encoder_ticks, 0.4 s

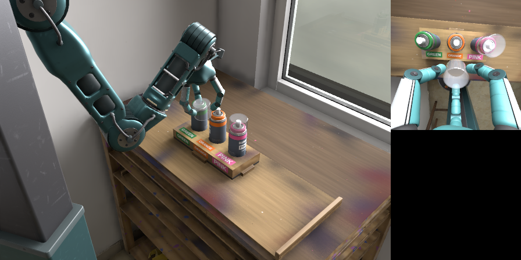R joints 43 14 124 43 -112 127, 394 -195 199, 10 -8 -99, -83 -56 -5, 47, tips 0 -32 152, 28 16 152, -28 16 152. Torso joints 754. Base. Camera -454 -481 769, 76 27 -59, 32 -95 -2
2539,2205,3454,2542,774,3490,47,0,-32,152,28,16,152,-28,16,152,754,0,0,2048

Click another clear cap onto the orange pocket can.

2505,2339,3256,2499,795,3540,32,0,-27,151,22,13,150,-23,13,151,754,0,0,2048
